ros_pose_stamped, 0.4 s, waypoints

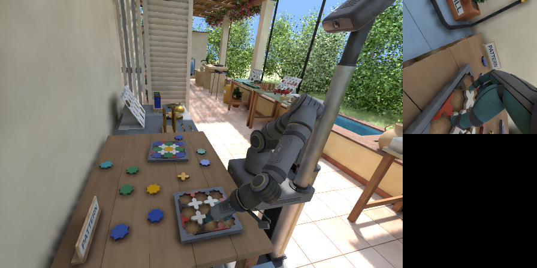R 374 267 49, -1 -38 -92, 100 -3 0, 39, tips 13 4 104, 12 75 105, 5 37 62. Base. Camera 555 651 561, -25 -87 -43, -97 25 7
pose: {position: {x: 0.3735, y: 0.2671, z: 0.0489}, orientation: {x: 0.702, y: 0.685, z: -0.141, w: 0.137}}
gripper: {position: 0.0395}
thumb: {thumb_x: 0.0127, thumb_y: 0.0035, thumb_z: 0.1042}
index: {index_x: 0.0124, index_y: 0.0746, index_z: 0.1054}
middle: {middle_x: 0.0054, middle_y: 0.0367, middle_z: 0.0624}
base: {forward: 0.0000, left: 0.0000, turn_left: 0.000}

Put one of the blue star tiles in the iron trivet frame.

pose: {position: {x: 0.5339, y: 0.2396, z: 0.0553}, orientation: {x: 0.700, y: 0.708, z: -0.067, w: 0.066}}
gripper: {position: 0.0398}
thumb: {thumb_x: 0.0128, thumb_y: 0.0034, thumb_z: 0.1042}
index: {index_x: 0.0123, index_y: 0.0747, index_z: 0.1055}
middle: {middle_x: 0.0054, middle_y: 0.0367, middle_z: 0.0625}
